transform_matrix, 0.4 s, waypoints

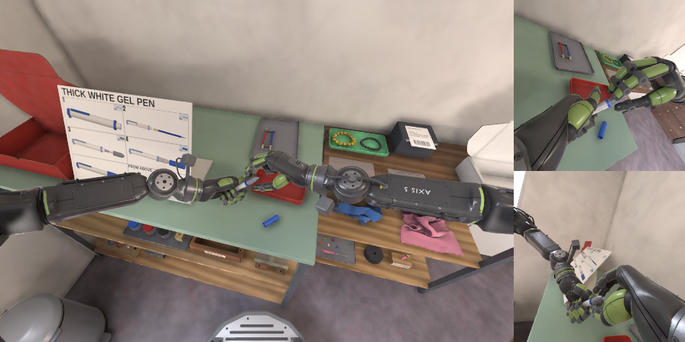R 432 8 152, 8 72 -69, 58 53 62, 19, tips 15 30 125, 24 64 125, 6 64 125, -10 40 66, -22 39 59. L 406 18 81, -46 -79 -40, -89 38 26, 0, tips 54 -100 78, 23 -46 56, 5 -44 53, -13 -42 46, -29 -44 49. Base. Head 0 49. Camera 101 0 570, 66 0 -76, 0 -100 0
right matrix: -0.810 0.580 0.082 0.432 0.452 0.531 0.717 0.008 0.372 0.618 -0.692 0.152; gripper: 0.019; thumb: 0.015 0.030 0.125; index: 0.024 0.064 0.125; middle: 0.006 0.064 0.125; ring: -0.010 0.040 0.066; little: -0.022 0.039 0.059
left matrix: 0.056 -0.887 -0.459 0.406 -0.477 0.380 -0.793 0.018 0.877 0.264 -0.401 0.081; gripper: 0.000; thumb: 0.054 -0.100 0.078; index: 0.023 -0.046 0.056; middle: 0.005 -0.044 0.053; ring: -0.013 -0.042 0.046; little: -0.029 -0.044 0.049
base: 0.000 0.000 0.000
head: -0.001 0.854

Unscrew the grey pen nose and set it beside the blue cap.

right matrix: -0.255 0.963 0.084 0.433 0.684 0.118 0.720 0.010 0.683 0.242 -0.689 0.155; middle: 0.007 0.064 0.125; little: -0.021 0.039 0.059
left matrix: 0.056 -0.887 -0.459 0.405 -0.477 0.380 -0.793 0.018 0.877 0.263 -0.401 0.081; index: 0.023 -0.047 0.055; middle: 0.005 -0.045 0.053; ring: -0.013 -0.043 0.045; little: -0.030 -0.045 0.050
head: -0.002 0.853
